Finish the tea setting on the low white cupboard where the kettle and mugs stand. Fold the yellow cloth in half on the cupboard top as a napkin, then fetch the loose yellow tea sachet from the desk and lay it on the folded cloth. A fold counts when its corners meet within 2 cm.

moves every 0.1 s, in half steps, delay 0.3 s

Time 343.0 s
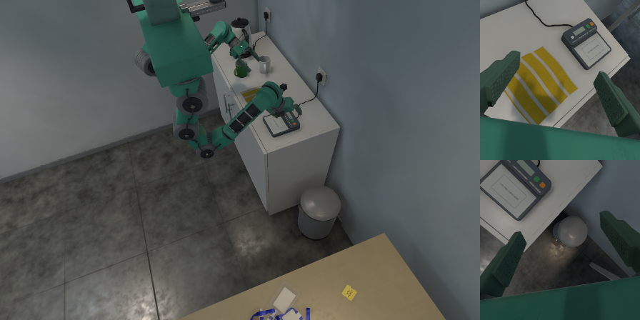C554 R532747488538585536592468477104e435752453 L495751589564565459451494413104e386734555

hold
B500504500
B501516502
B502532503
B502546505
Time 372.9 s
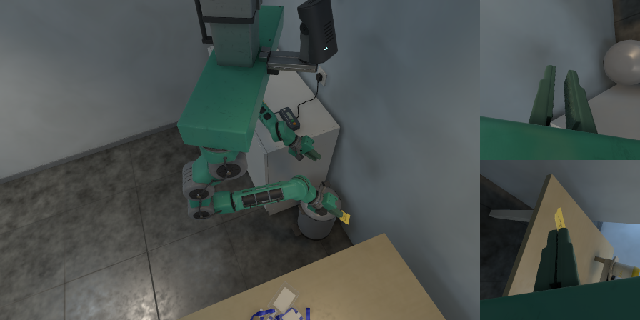C554 R578780373575561476558421481000e436743376 L564776442574565481437576516014e476737539

B470539543
B467543548
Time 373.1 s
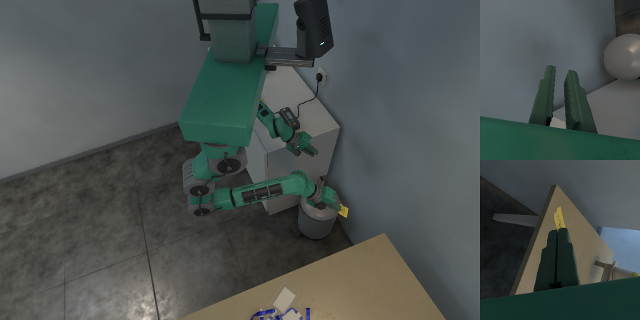C554 R578780381576561479559421483000e436743379 L562776450575565484437576514014e471737544

B463546552
B460549556
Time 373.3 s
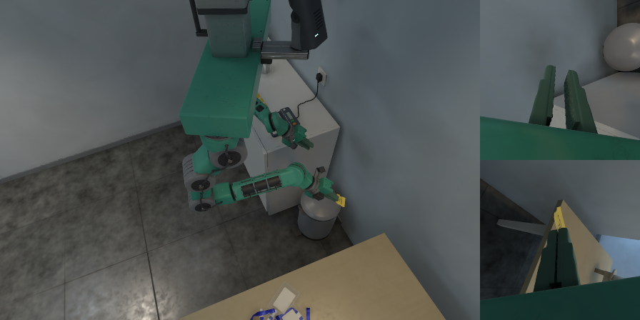C554 R577780394577561482560421486000e436743385 L558776462575565488436576511014e462737551

B458552560
B455556564
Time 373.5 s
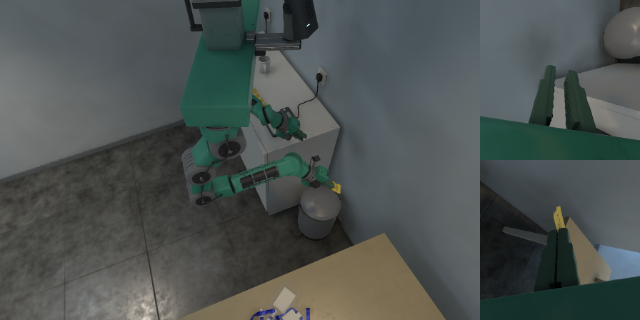C554 R576780410578561488561421490000e435743392 L552776477576565493436576507014e450737559

B454558565
B452559567
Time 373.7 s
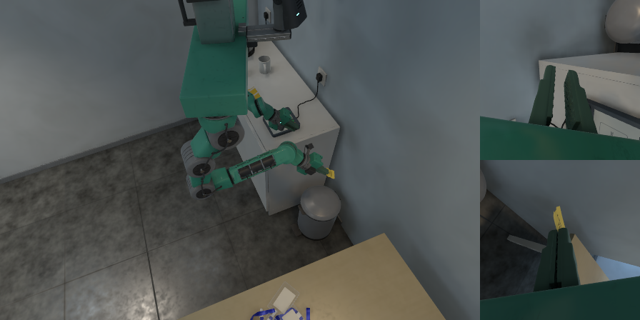C554 R572780429579561494561421495000e434743399 L543776493576565499435576502014e435737568

B452559568
B451559568
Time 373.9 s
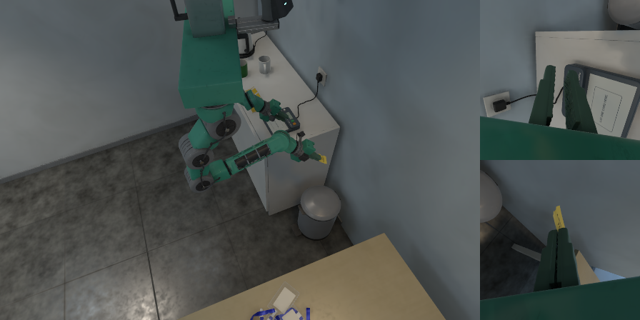C554 R565780456579561503561421502000e430744413 L529776516576565507436576494014e408737580

B452559567
B452558567
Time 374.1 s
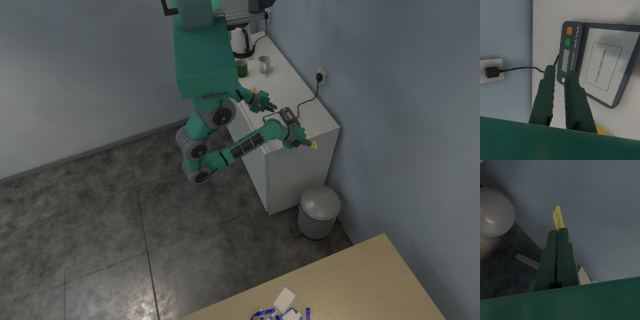C554 R556780478578561510561421508000e426744422 L514776535575565515436576488014e388737586

B454557566
B456555563
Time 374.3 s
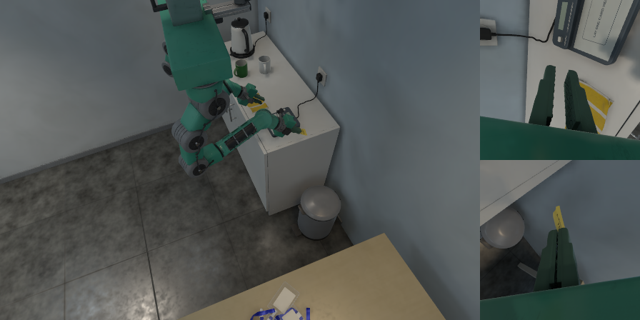C554 R545780499577561518560421514000e421744430 L498776551573565522438576482014e367737590

B459552559
B461549556
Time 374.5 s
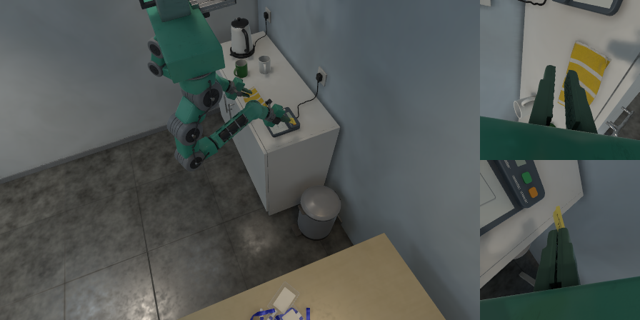C554 R532780519575561525558421519000e415744438 L480776566571565529440576476014e347737592

B464546552
B467542547
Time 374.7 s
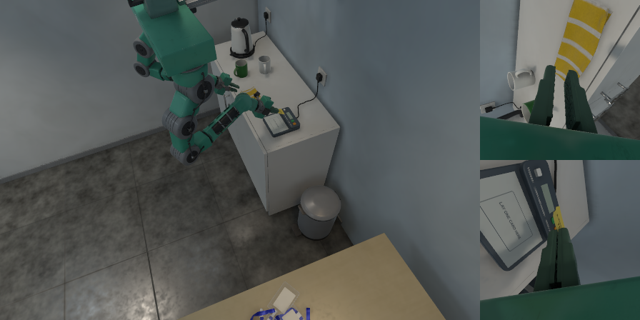C554 R522781531573561530557421523000e413743442 L467776576568565533442576472014e337737593

B470538542
B475533536
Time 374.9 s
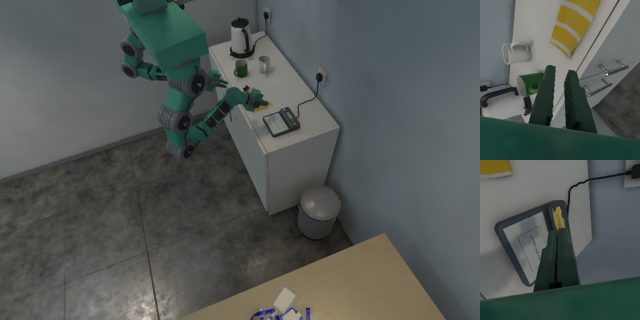C554 R506781549570561537554421529000e405744451 L446776588565565540445576466014e312737592

B479528531
B484522525
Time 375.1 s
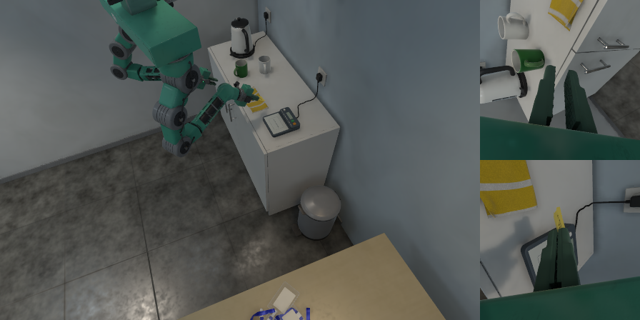C554 R494781560567561542552421532000e400743455 L432776595562565544447576463014e298737590

B488516518
B493510511
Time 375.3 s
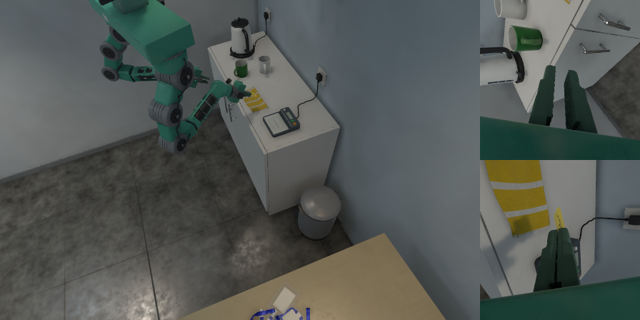C554 R484781568565561545551421535000e396743458 L421776599560565547449576460014e288737588

hold
hold
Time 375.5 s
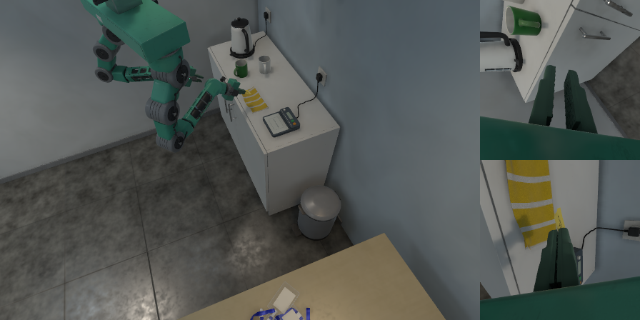C554 R478781573563561547549421537000e394743460 L413776602558565549450576458014e282737586

hold
hold
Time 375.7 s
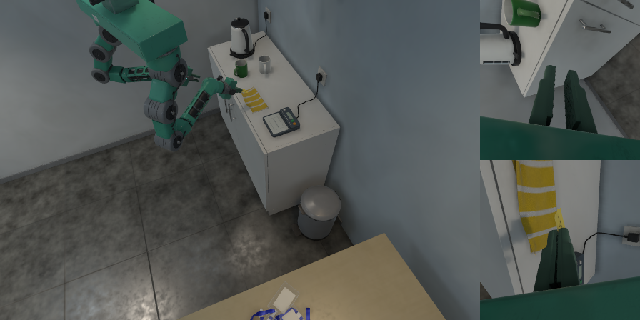C554 R475781575562561548549421537000e393743460 L410776603557565550451576458014e281737586

hold
hold
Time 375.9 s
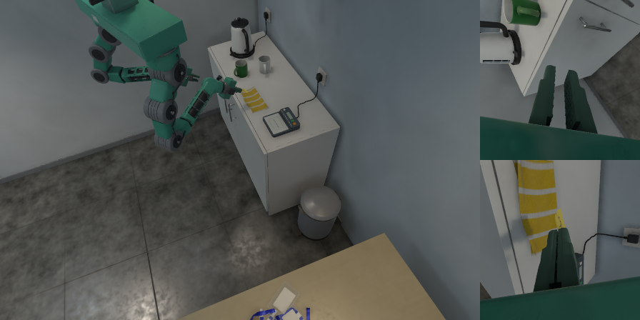C554 R476780575563561548549421537000e393743460 L411776603557565550451576458014e281737586

hold
R515512510
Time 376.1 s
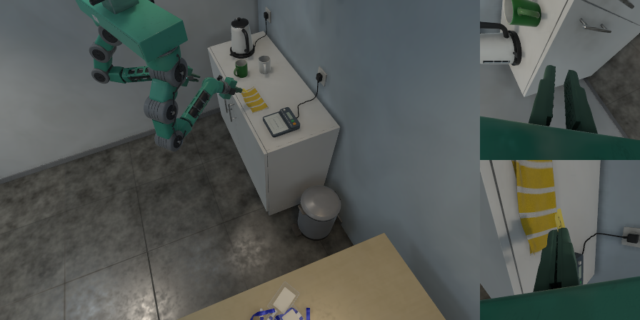C554 R476780575563561548549421537000e393743460 L411776603557565550451576458014e281737586

R529526521
R545544533498500502500
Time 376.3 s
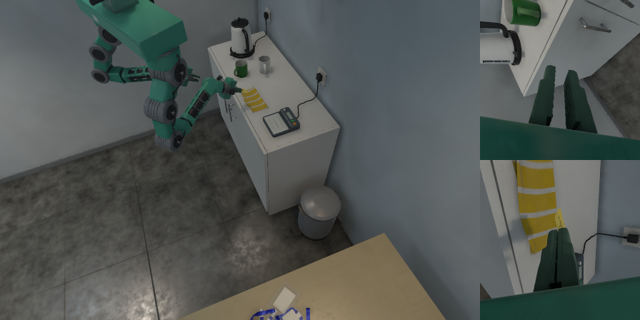C554 R476780575563561548549421537000e393743460 L411776603557565550451576458014e281737586

R551556538
R551570536497500504500
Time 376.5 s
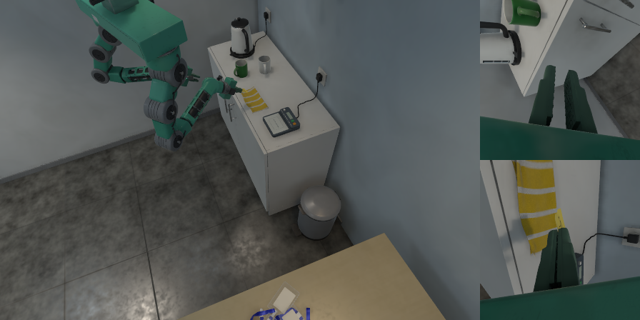C554 R477782576562561548549421537000e394745463 L411776603557565550451576458014e281737586

R544576531
R529574521498500502500
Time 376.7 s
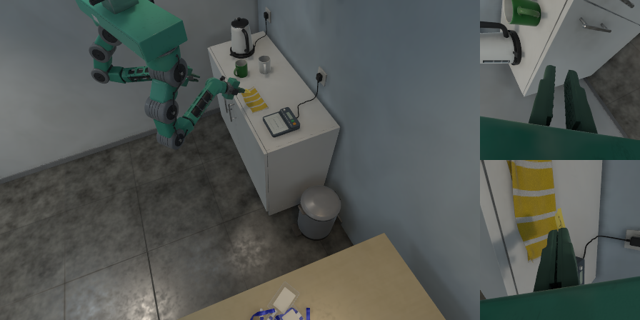C554 R482787580562562548549422538000e396748469 L411776603557565550451576458014e281737586

R515568510498500502500
R506550503
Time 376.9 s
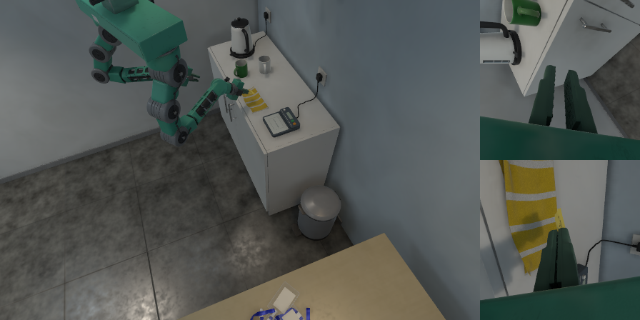C554 R486792583562563547550422538000e397749472 L411776603557565550451576458014e281737586

R502534500
R500514500
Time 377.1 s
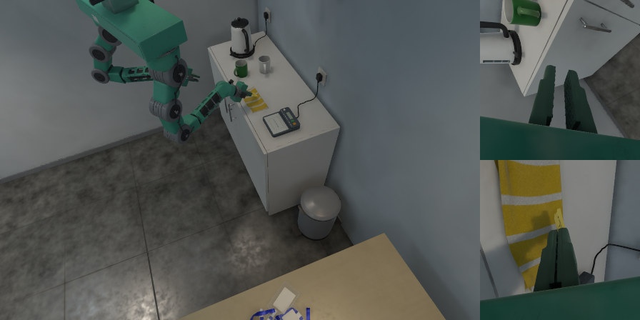C554 R490801586561564547550423539000e400751477 L411776603557565550451576458014e281737586

hold
hold
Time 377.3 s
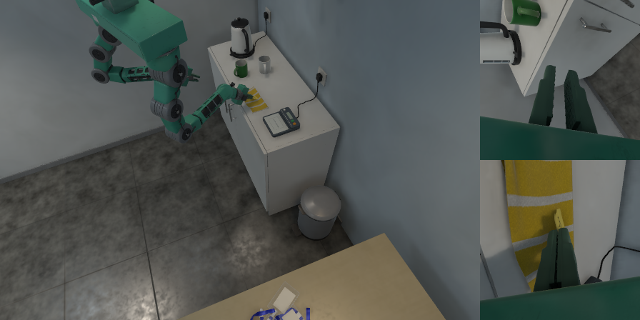C554 R490805586561564546551423539000e400751478 L411776603557565550451576458014e281737586

R502498500500500500512
R504496503
